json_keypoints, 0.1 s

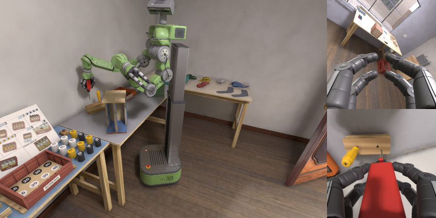R 667 -98 1063, 15 -15 -98, 73 68 1, 35, tips 17 -26 145, 18 25 145, -18 26 146, -18 -23 145. L 211 558 1328, -54 80 -26, 49 55 68, 12, tips 18 14 147, 18 -14 147, -18 -14 147, -18 14 146. Base. Camera 271 1395 1620, -17 -87 -47, -98 17 5
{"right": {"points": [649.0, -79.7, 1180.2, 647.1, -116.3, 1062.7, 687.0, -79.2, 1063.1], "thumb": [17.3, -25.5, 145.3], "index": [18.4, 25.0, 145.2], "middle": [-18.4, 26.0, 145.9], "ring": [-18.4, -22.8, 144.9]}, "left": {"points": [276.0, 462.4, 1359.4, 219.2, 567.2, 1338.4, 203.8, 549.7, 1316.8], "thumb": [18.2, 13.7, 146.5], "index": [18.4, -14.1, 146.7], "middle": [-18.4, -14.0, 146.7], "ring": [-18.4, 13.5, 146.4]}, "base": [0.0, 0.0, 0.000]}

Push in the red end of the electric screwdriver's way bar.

{"right": {"points": [656.6, -95.5, 1156.9, 656.7, -127.3, 1039.5, 688.2, -103.2, 1039.7], "thumb": [18.4, 14.4, 124.3], "index": [21.4, -26.9, 111.2], "middle": [-15.4, -27.0, 110.9], "ring": [-15.4, 27.1, 110.9]}, "left": {"points": [275.7, 462.1, 1359.6, 218.9, 566.9, 1338.6, 203.5, 549.4, 1317.1], "thumb": [18.2, 14.0, 146.3], "index": [18.4, -13.7, 146.3], "middle": [-18.4, -14.5, 146.4], "ring": [-18.4, 13.8, 146.5]}}
